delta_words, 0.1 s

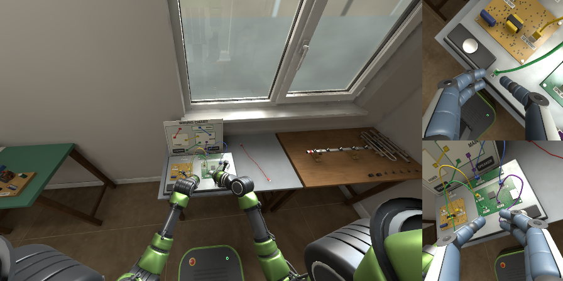R 37 714 393, -10 79 61, 96 23 -14, 23, tips 0 -21 145, 12 20 146, -12 20 147. L -143 835 373, -32 92 24, 72 7 70, 24, tips 0 21 145, 12 -20 147, -12 -20 146. Base. Camera 1668, 0 74 67, 100 0 0

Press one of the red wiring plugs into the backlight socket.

R right 0 open 1t500500500i500500500m500500500 L left 12 up 42 near 43 cw 1 open 1t500500500i500500500m500500500 B500500500
